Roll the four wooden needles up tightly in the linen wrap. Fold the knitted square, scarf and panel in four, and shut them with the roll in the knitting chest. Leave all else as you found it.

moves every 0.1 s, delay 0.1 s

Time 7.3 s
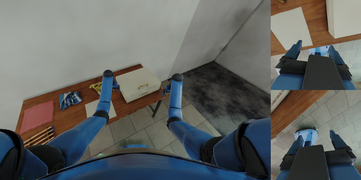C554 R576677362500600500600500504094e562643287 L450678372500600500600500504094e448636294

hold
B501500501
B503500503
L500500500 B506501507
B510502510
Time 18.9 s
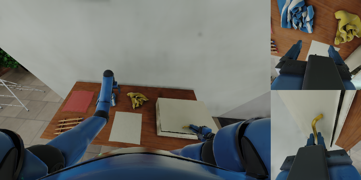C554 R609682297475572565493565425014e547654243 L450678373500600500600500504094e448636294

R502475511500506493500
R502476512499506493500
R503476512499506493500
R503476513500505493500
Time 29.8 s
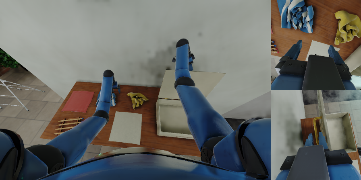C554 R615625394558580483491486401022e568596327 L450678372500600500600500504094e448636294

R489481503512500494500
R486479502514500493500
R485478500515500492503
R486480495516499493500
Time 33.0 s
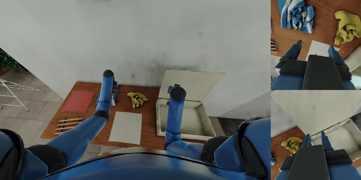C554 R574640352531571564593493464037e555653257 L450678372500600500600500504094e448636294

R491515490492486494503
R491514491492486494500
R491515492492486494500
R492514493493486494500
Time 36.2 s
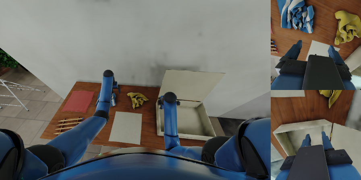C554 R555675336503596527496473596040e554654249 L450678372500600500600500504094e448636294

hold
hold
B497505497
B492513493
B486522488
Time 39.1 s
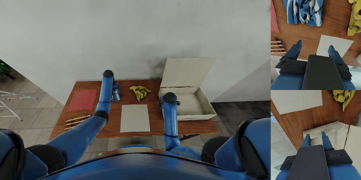C554 R555676336502596527496473596040e554655249 L450679372500600500600500504094e448637294

R501523501e500520499 L501523500e500521499
R501520500e500520499 L501520500e500520500
R500518499e500520500 L500517500e500520500
R500513499e500520503 L499512499e500519501
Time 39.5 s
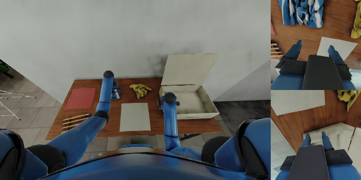C554 R555677336502596527496473596040e554654248 L450680372500600500600500504094e448636294

hold
L500501500
hold
hold
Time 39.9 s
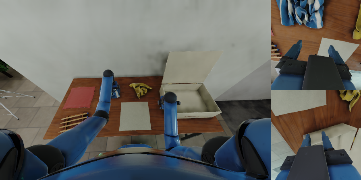C554 R555675336502596527496473596040e554654249 L450678372500600500600500504094e448636294

hold
L493501497500503500500
L485502493500506500493
L477503489500509500500
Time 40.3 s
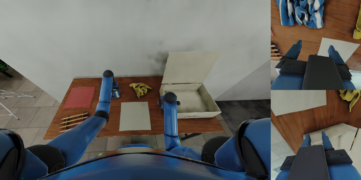C554 R555675336502596527496473596040e554654249 L448679372500600500600500503094e447636294

L471503486500512500488
L465504484500514500500
L462505482500515500482
L461505481500516500500
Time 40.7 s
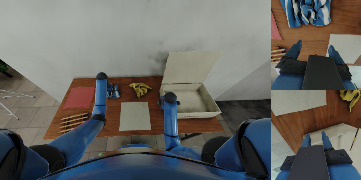C554 R555675336502596527496473596040e554654249 L436680366500600500599500485094e442640288

L461505482500516500477
L461505482500516501500
L460505481500516501479
L460505481499516500500
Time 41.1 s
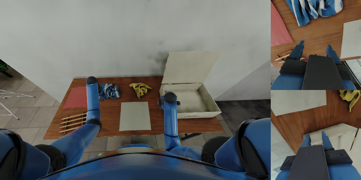C554 R555675336502596527496473596040e554654249 L417683357500600501591500459065e435643281

L461505482499516500495
L461505482500516501500
L461505481500516501494
L461505481500516500500
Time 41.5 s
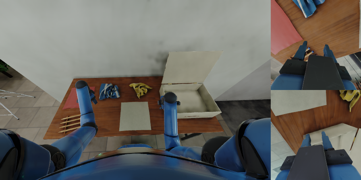C554 R555675336502596527496473596040e554654249 L399685349500600500578500438054e429644277

L461505482500516500494
L461506482500516501500
L461508481500516501495
L462510481500515500500
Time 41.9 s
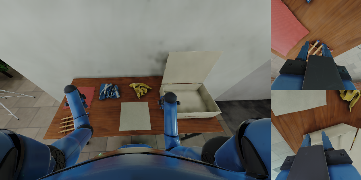C554 R555675336502596527496473596040e554654249 L382688341500600500561500421043e423644274

L463512482500515500495
L464516482500514501500
L466518482500513501496
L469519484500512500500
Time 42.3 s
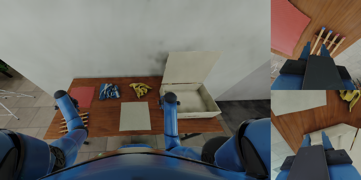C554 R555675336502596527496473596040e554654249 L366694332500600500542500409034e417643272

L473518486500511500500
L480514489500508501500
L486509492500506501500
R500500500 L493504495
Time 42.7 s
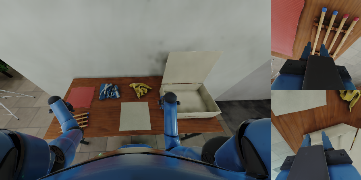C554 R555675336502596527496473596040e554654249 L355701327500600500528500404034e412641271

hold
L500500500
hold
L500501500500500500497
L501504500
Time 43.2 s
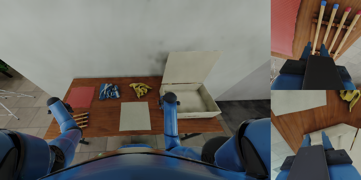C554 R555675336502596527496473596040e554654249 L354702326500600500526500404034e412641271

L501508500
L502512500
L502516500500500500496
L503518500
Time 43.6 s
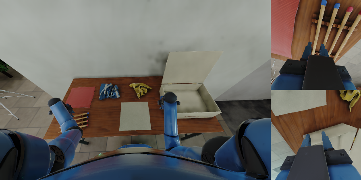C554 R555675337502596527496473596040e554654249 L354706326500600500526500403028e412641272

L502517500
L502514500
L501510500501501500500
L501505500
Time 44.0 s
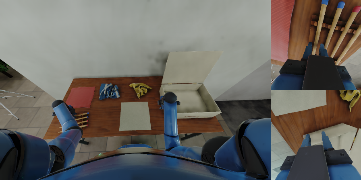C554 R555675336502596527496473596040e554654249 L355713326500600500526500403028e412641272

hold
hold
L500500500500500501480
hold
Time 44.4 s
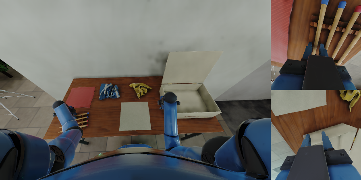C554 R555675337502596527496473596040e554654249 L355714326500600500525500403028e412641272

hold
hold
hold
hold
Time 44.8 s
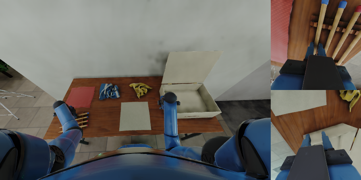C554 R555675336502596527496473596040e554654249 L355714326499600500525500403011e413641272

hold
hold
hold
hold
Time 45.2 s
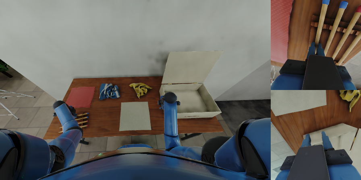C554 R555675336502596527496473596040e554654249 L355714326500600500525500403011e413641272

L500491500
L500483500
L500474500500499499500
L504468500
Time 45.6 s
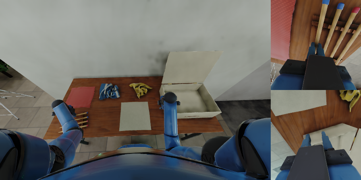C554 R555675336502596527496473596040e554654249 L355708326500600500526500403011e413642271

L517470502499501499500
L531478504
L540489505500502500500
L544497505500502500500
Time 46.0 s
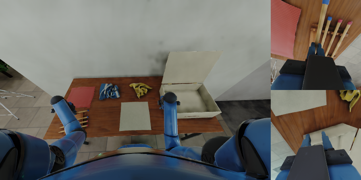C554 R555675336502596527496473596040e554654249 L367698328500600500524500403011e420645268

L546500505500502499500
L546500506500502499500
L544501506500503500500
L544501505
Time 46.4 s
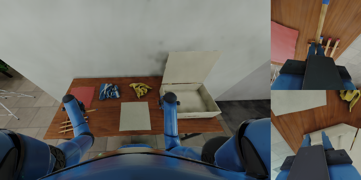C554 R555675337502596527496473596040e554654249 L387698330500600500521500402011e430649264

L545500506500502499500
L544500506500503499500
L544501505
L545501505500502499500
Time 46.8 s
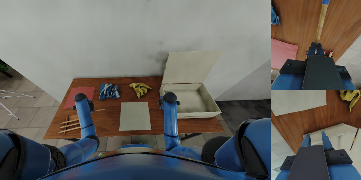C554 R555675336502596527496473596040e554654249 L406698333500600500518500402011e437651260

L545500506500502499500
L544500506500502500500
L544500505500503500500
L544500505500503499500
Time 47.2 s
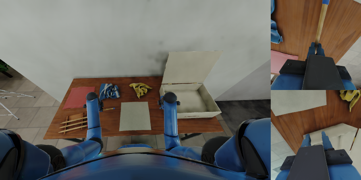C554 R555675336502596527496473596040e554654249 L426698335500600500514500401011e443652258

L544500506500502499500
L544500506500502499500
L545500506500502499500
L545500506500502500500
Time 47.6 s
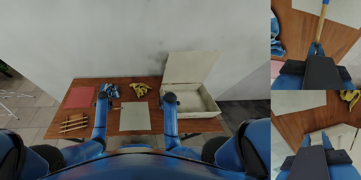C554 R555675336502596527496473596040e554654249 L446698338500600500511499401011e446652259

L544500506500502500500
L544500506501503499500
L544500506
L544500505500502499500
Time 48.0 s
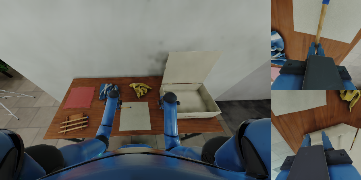C554 R555675336502596527496473596040e554654249 L465699341500600500507500400011e451651263

L544502505500502500500
L544505506500502500500
L542512504
L539518503500501499500
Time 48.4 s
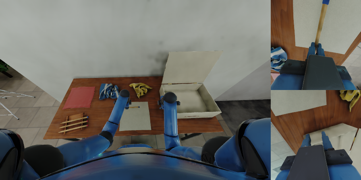C554 R555675336502596527496473596040e554654249 L485702343500600500505500400011e457649268

L533521502
L527522501
L520518501
L515513501
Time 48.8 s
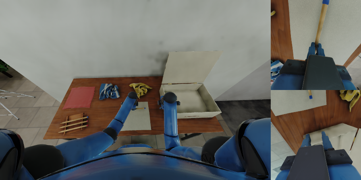C554 R555675336502596527496473596040e554654249 L497711344500600500504500400011e462647272

L508506500
L502502500
hold
hold
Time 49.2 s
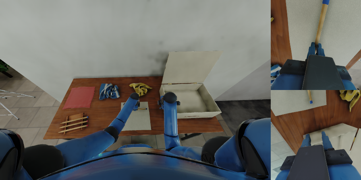C554 R555675336502596527496473596040e554654249 L499713344500600500504500400011e463646273

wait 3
L500501499
L500502499
L500502500
L500503500
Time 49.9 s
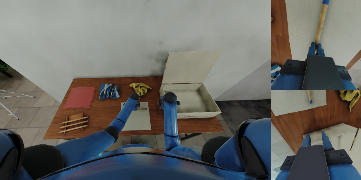C554 R555675336502596527496473596040e554654249 L499713344500600500504500400011e463646273

L500504500
L500504499
L500504499
L500504499
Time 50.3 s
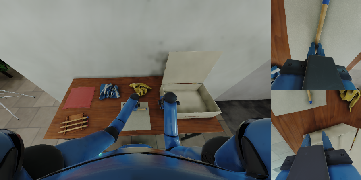C554 R555675336502596527496473596040e554654249 L499715344500600500504500400011e463646273

L500504500
L500504500500501500500
L500504500
L500503500
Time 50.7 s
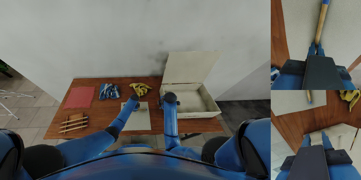C554 R555675336502596527496473596040e554654249 L499717343500600500503500400011e464646273

L500503500
L500503499
L500503499
L499504499500500500500
